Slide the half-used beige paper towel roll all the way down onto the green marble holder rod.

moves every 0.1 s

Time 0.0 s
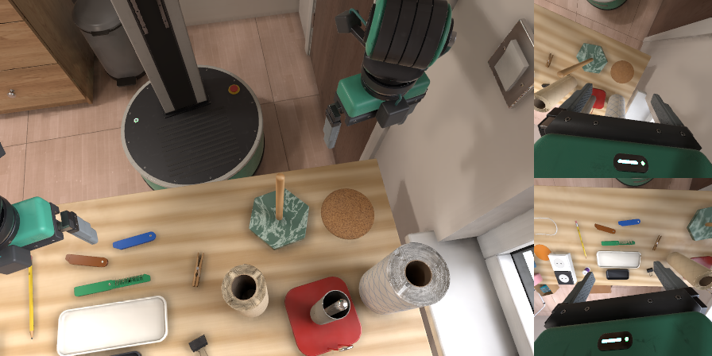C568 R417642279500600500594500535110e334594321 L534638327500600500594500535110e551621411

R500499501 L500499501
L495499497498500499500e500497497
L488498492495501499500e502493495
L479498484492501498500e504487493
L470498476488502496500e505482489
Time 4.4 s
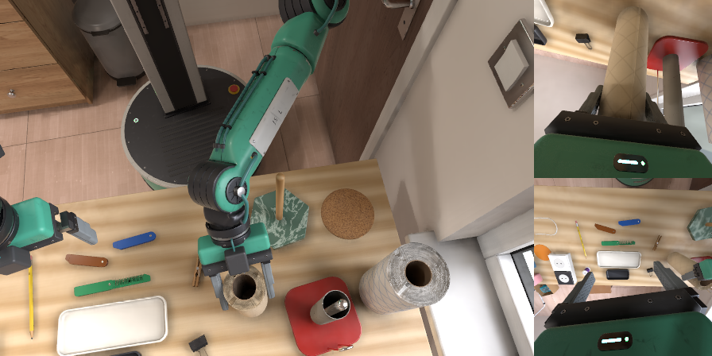C568 R417642278500600500594500535110e334594321 L487676265518571432597500525069e516631388

hold
hold
hold
L501489502
L501477502500498500500
L501462501499496500500e505487492
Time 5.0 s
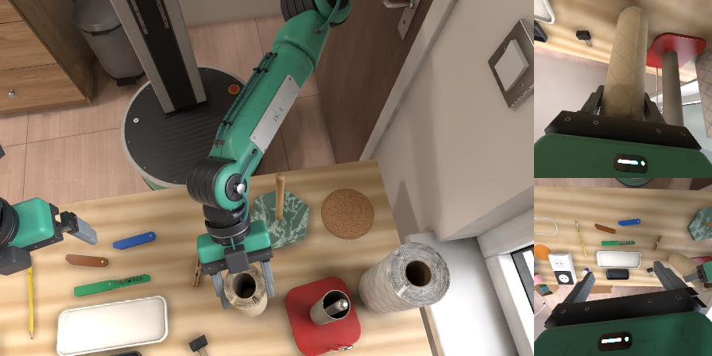C568 R417642278500600500594500535110e334594321 L488671265518571432596500526066e517630388

L501452502499495500500
L501446502500495500500
L501444501500495500500
L501443501500495500500e501478485
L501444502500495500500e501476484
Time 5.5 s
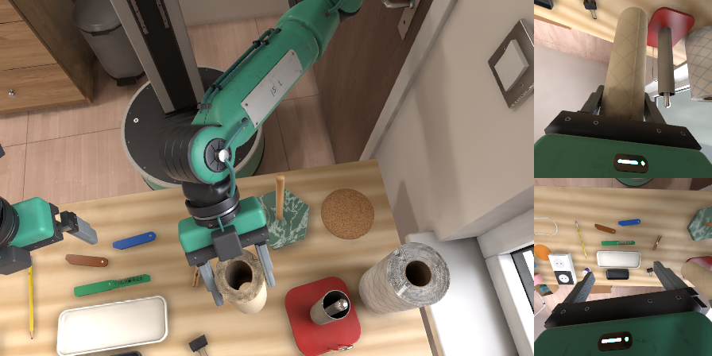C568 R417642278500600500594500535110e334594321 L488644265525571434594500535066e520621383

L502444505500494500500e501477486
L504444509500494500500
L507449518500495500500
L511454528500495500500
L515464538500494500500
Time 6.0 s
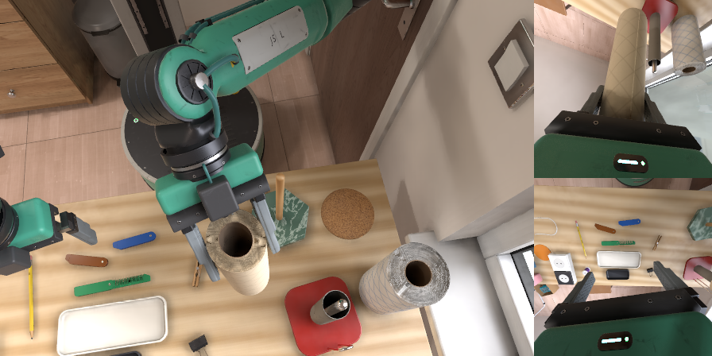C568 R417642278500600500594500535110e334594321 L491616273531571437590500544066e523612379

L518473545500494500500e523499513
L519484550500494500500e526504519
L520491553500494500500
L519497550500495500500
L517499545500495499500
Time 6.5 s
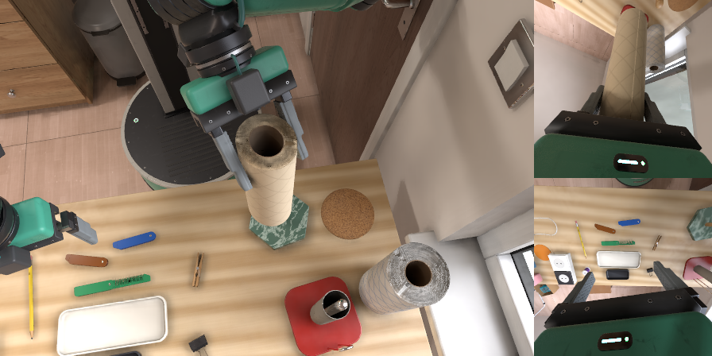C568 R417642279500600500594500535110e334594321 L500607298537570439585501553066e536614390

L513500535501496499500
L508500524501497500500
L504501513
hold
hold
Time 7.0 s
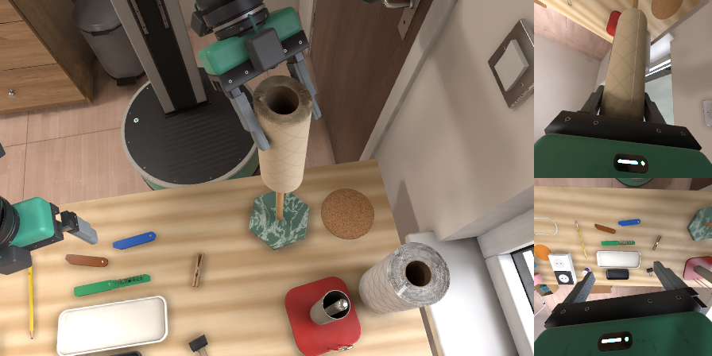C568 R417642279500600500594500535110e334594321 L504608309540571442583500557066e540617395

hold
L500506502501500500500
L500513502502500501500
L500516501
L500516501e502505506
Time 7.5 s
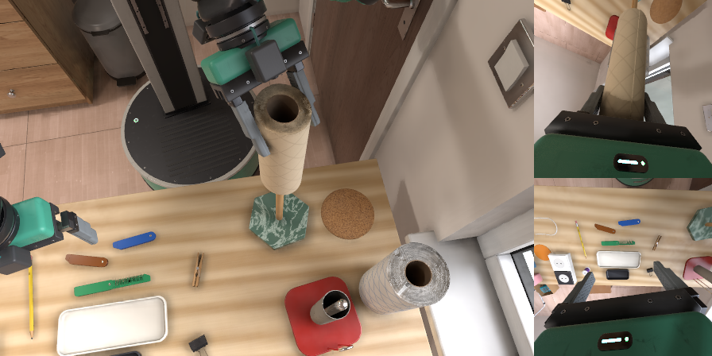C568 R417642279500600500594500535110e334594321 L504612309539572443582500557066e540619397

L500516502
L500517502
L499524502
L500532501
L500543501
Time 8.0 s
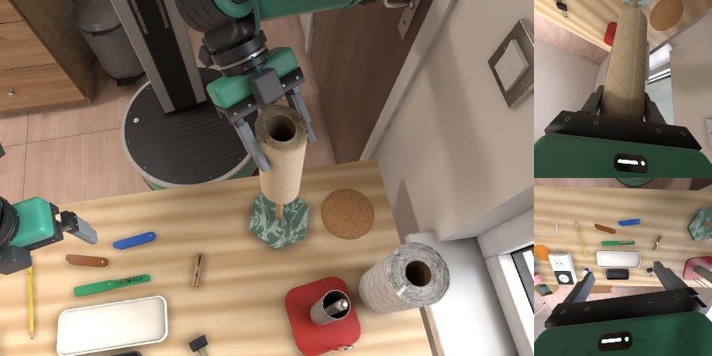C568 R417642279500600500594500535110e334594321 L503625309539572443582500557066e540624402

L501550501e500518518
L500554502e499518519
L500553502e497517518
L499553502e495517516
L500552502e494516514
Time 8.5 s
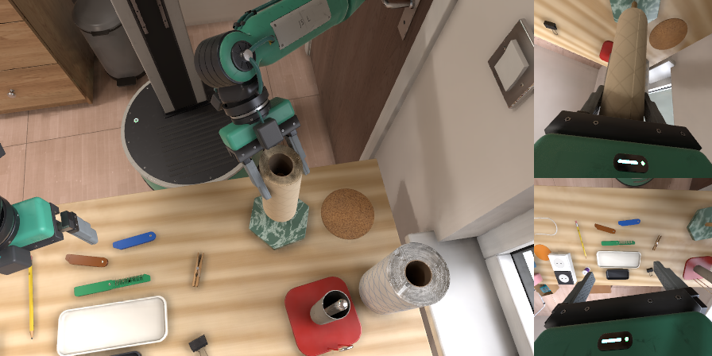C568 R417642279500600500594500535110e334594321 L504654309540572443582500557066e539634411

L500544502e494513511
L500534502
L500524501
L499516501
L499507501
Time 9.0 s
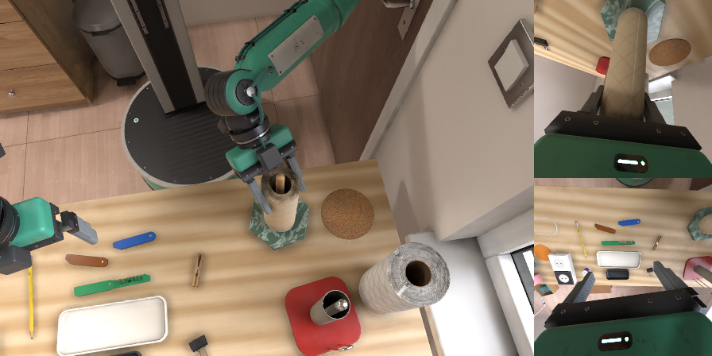C568 R417642279500600500594500535110e334594321 L504672309540572443582500557066e536639416

L500502502
hold
hold
L500501501500500500540
L500501501500500500540
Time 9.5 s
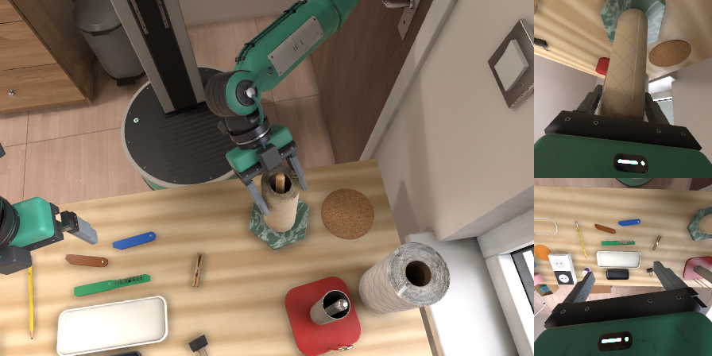C568 R417642279500600500594500535110e334594321 L504672309540572443582500557085e536639416

L500500501500501500536
hold
L499498502500500500500
L497493506
L494487510
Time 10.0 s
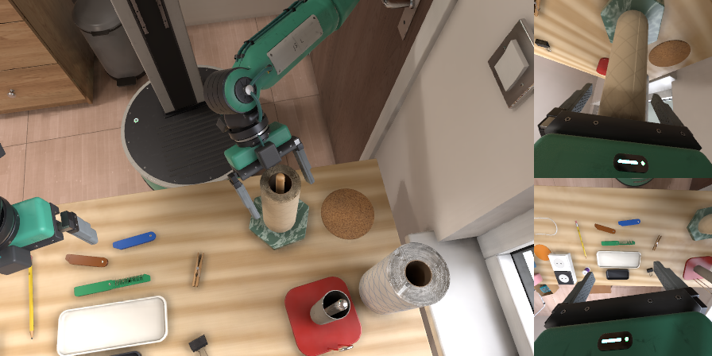C568 R417642278500600500594500535110e334594321 L503671310539572443583500556110e536640416

L490479516
L487472521e503496499
L487465522e504495496
L487462521e502495493
L488463518e500495491
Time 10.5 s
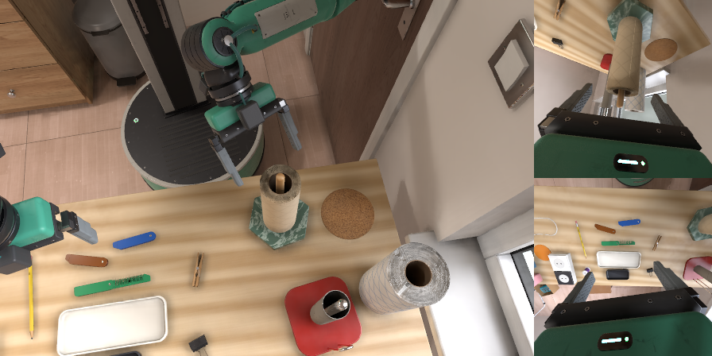C568 R417642279500600500594500535110e334594321 L496654321539572443583500556110e538638416

L491464515e499493490
L494472511
L496481508
L498490505
hold
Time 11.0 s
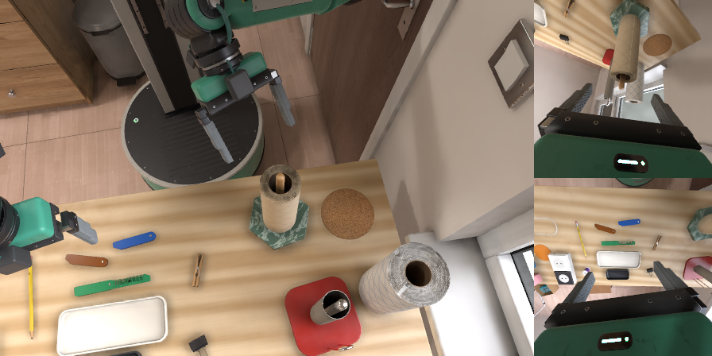C568 R417642279500600500594500535110e334594321 L493644325539572443583500556110e538636413

L500499501
hold
hold
hold
hold
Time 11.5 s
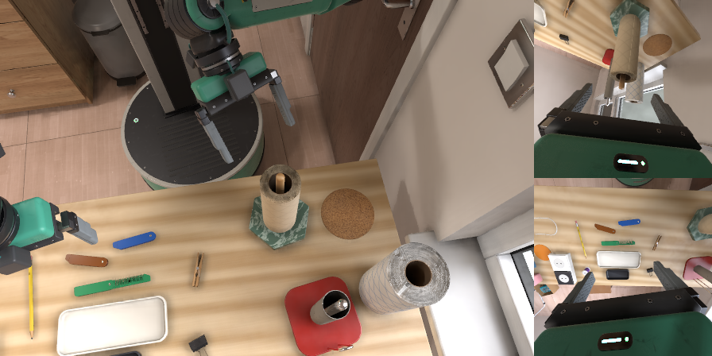C568 R417642279500600500594500535110e334594321 L493644325539572443583500556110e538636413

hold
hold
hold
hold
hold
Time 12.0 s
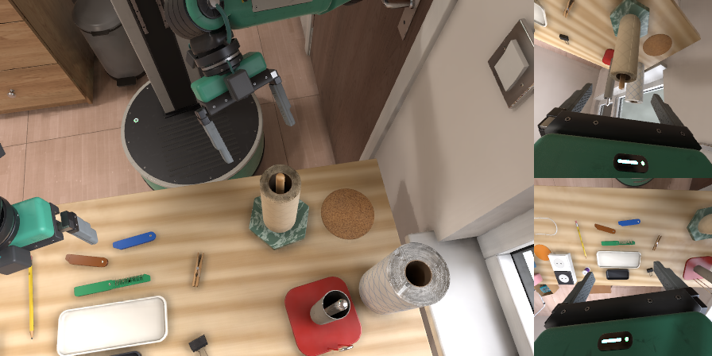C568 R417642279500600500594500535110e334594321 L493644325539572443583500556110e538636413

done
